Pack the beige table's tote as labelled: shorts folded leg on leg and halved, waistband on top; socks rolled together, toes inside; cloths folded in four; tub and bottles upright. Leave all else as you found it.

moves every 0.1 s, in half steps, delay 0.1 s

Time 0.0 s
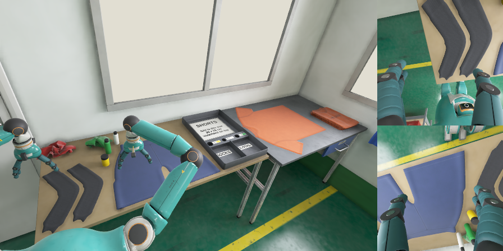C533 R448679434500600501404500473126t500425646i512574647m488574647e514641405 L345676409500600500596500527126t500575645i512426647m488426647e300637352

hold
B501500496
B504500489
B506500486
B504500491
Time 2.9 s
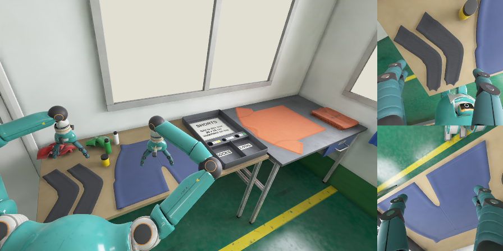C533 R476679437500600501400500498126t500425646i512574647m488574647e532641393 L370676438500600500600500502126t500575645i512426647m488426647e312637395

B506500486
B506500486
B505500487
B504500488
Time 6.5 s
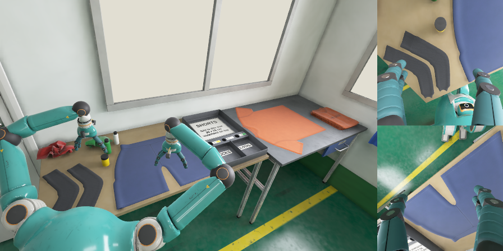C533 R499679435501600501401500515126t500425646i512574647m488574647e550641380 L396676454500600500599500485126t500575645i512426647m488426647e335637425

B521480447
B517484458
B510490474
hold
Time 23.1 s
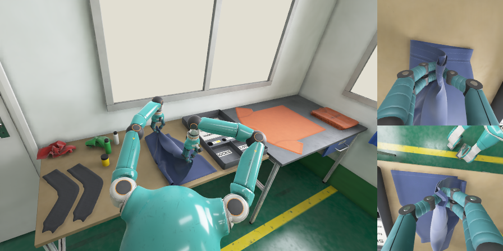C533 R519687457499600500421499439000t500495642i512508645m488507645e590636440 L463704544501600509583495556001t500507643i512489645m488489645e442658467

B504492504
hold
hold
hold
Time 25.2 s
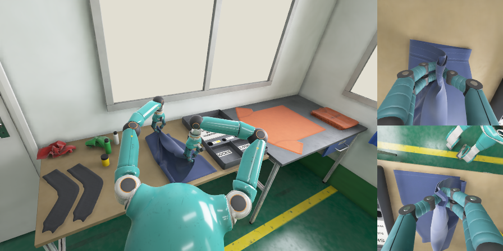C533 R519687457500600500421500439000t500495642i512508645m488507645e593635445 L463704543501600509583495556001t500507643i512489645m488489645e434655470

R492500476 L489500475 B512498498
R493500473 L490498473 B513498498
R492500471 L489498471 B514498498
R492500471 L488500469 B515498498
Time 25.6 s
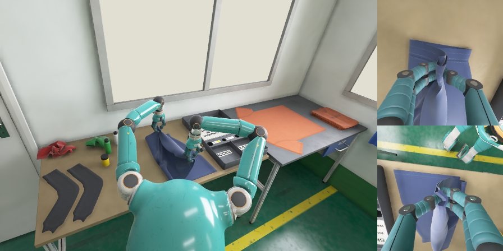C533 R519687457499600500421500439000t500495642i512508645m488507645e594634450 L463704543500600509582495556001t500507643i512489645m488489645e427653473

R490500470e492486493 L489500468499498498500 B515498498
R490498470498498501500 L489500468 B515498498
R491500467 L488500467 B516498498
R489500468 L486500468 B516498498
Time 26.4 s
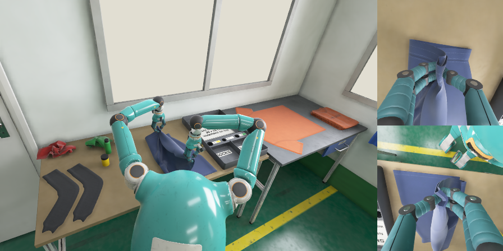C533 R519687457499600500421499438000t500495642i512508645m488507645e594630461 L463704543501600509582494556001t500507643i512489645m488489645e416651480

R491500474e488486494 L490500473 B513499498
R491500474 L489500475 B513499498
R492500476 L489500475 B512498498
R494500482 L492500479 B510498499
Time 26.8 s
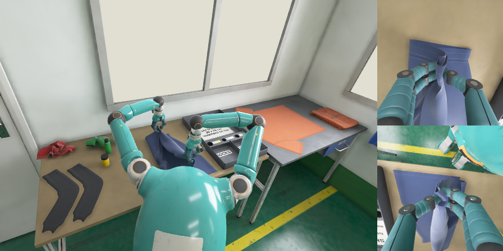C533 R519687457499600500421499439000t500495642i512508645m488507645e594628465 L463704543501600509582494556001t500507643i512489645m488489645e413651483

R497498482500498500500 L494498482 B509499499
R495498484 L494498485 B507499499
R495500489 L495500489 B506499499
R499500491 L499500491 B504500499
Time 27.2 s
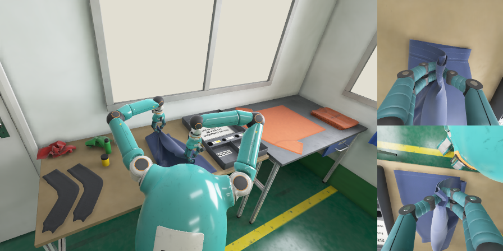C533 R519687457499600500421499438000t500495642i512508645m488507645e593627468 L463704543501600509582494556001t500507643i512489645m488489645e411651484

L500500493 B503500499
R498500497 L498498497500498500500
hold
L500500500
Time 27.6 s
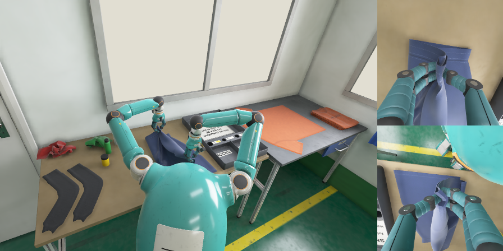C533 R519687457499600500421499438000t500495642i512508645m488507645e593627468 L464704543501600509582494557001t500507643i512489645m488489645e411650485

hold
hold
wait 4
R503500500498500504500 L501500502498500504500
R505500504494500509500e524526512 L504500502496498508500
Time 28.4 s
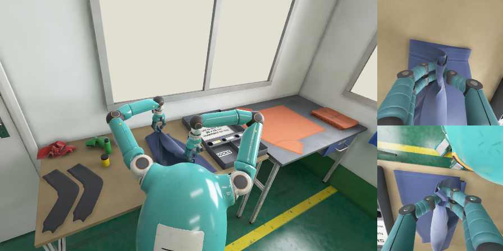C533 R519687457499600500421499438000t500495642i512508645m488507645e594627468 L463704543500600509582495557001t500507643i512489645m488489645e412650485

R510502507491502514500e539544519 L505500504492498513500
R514504509489502518500e551546512 L505502504490498517500
R515504511490502520500 L506502505491498519500
R515504511489502518500 L506502505491498519500
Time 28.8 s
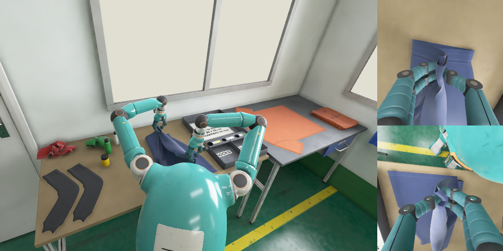C533 R521688458487599493422485440000t500495642i512508645m488507645e604636471 L464705544490599503581507558001t500507643i512489645m488489645e419649490

R518504511487502519500 L506504505490498520500
R518506511488502521500 L506504505490498520500
R519508513488502521500 L506504505491498519500
R519508513489502518500 L506506505490498517500
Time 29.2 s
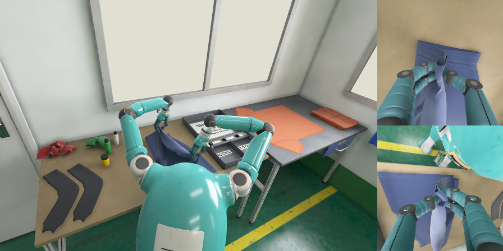C533 R525689461472595485424468443000t500495642i512508645m488507645e617646469 L465705545475597495578523558001t500507643i512489646m488489645e429649494

R519510513489502518500 L508508507489498518500
R521510515487502519500 L509508506490498520500
R521512515487502519500 L509508506491498519500e553500515
R522514516486500518500 L508508507491498519500m500517493e557494510
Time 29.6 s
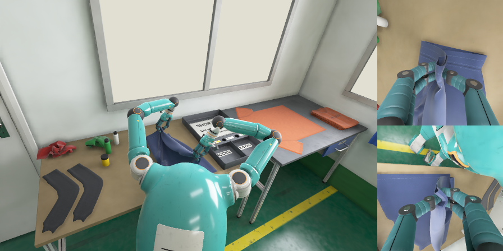C533 R530691464456587476430450449000t500495642i512508645m488507645e627655464 L467707546460591486572540557001t500507642i512489646m488489645e440651499

R522520516485500516500 L508508507491498519500e560498511
R523524518485502516500 L509512506491496519500e564504513
R526530518485502516500 L510516507491496519500i500517492e564510510
R529534519485500516500 L510516507491498519500e567516510
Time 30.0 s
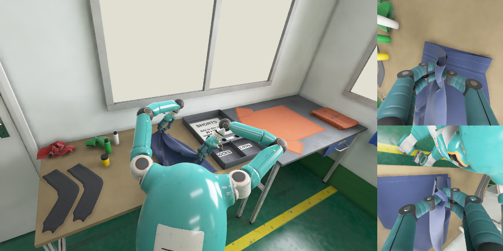C533 R535697468445577466437436456000t500495642i512508645m488507645e635664459 L469710547448583479564554555001t500507642i512489646m488489646e454651501

R530538520485500516500 L509518509491498519500
R527538520485500516500 L510518507491498519500
R519530516488500511500 L508514507493500515500
R513518511493500508500 L505508504496500508500
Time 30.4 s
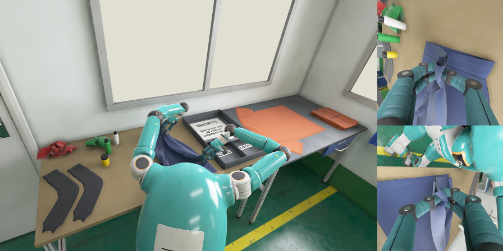C533 R540704471438567459445425463000t500495642i512508645m488507645e639672455 L470713549439575474556564553001t500506642i512489646m488489646e467658502

R507508502 L503504500
hold
hold
hold
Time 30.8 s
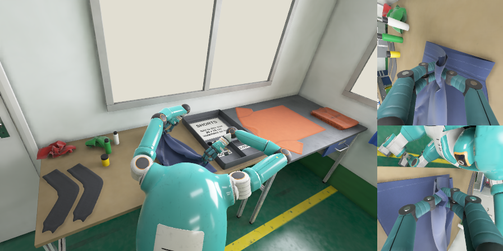C533 R541705472436564458447424464000t500495642i512508645m488507645e640673455 L471714549438573473554566552001t500506642i512489646m488489646e468660503

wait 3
R502504503500500497500 L501502502
R506508505501502494500e500492500 L502504503
R510514507502502493500e500490497 L504508505
R513518508506500491500 L504510505500500497500
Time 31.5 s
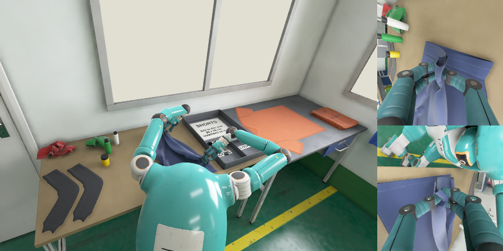C533 R542706473438566459444425464000t500495642i512508645m488507645e640672454 L471714549438573473555566552001t500506642i512489646m488489646e469661503

R511522509507500490500 L504512505
R510522507506502491500 L505512504502500496500
R510522507505502489500 L505512504
R510522507505502489500 L505510504502500496500
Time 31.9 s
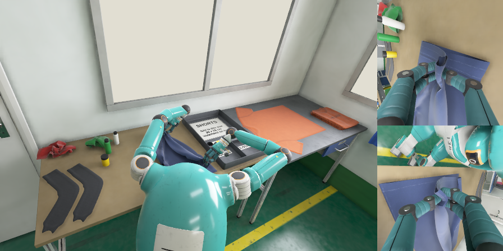C533 R545711474443572462439431461000t500495642i512508645m488507645e640672455 L472717550440575473556564553001t500506642i512489646m488489646e469662503

R509522506507502490500 L505512504502500496500
R508524504507502490500 L504514502502500496500
R508524504505500489500 L503514500502500496500
R508522504505500489500 L501512502502500496500
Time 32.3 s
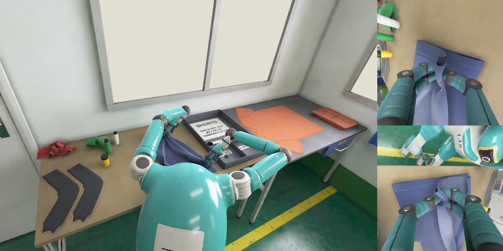C533 R547717476448579466433438459000t500495642i512508645m488507645e639672455 L473720551442577474558562553001t500506642i512489646m488489646e469663503

R505518504504502492500 L501508502502500496500
R501512502504502495500 L501506502
hold
hold
